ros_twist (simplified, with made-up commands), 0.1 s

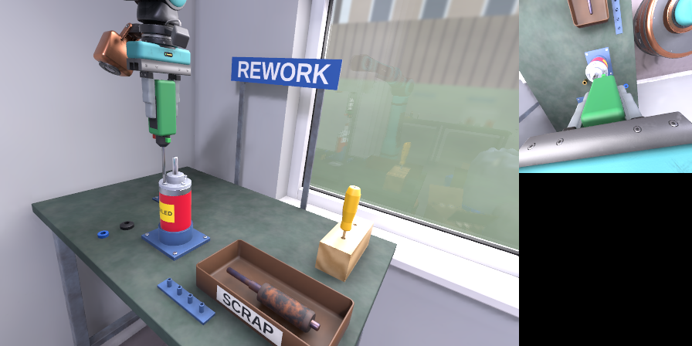R 516 392 1099, 0 0 -100, -90 -43 0, 42. Camera 415 -178 1168, 49 81 -32, 87 -49 9

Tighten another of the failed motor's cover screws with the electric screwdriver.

twist: {linear: {x: 0.000, y: 0.000, z: 0.000}, angular: {x: 0.00, y: 0.00, z: 0.00}}
gripper: {position: 0.032}
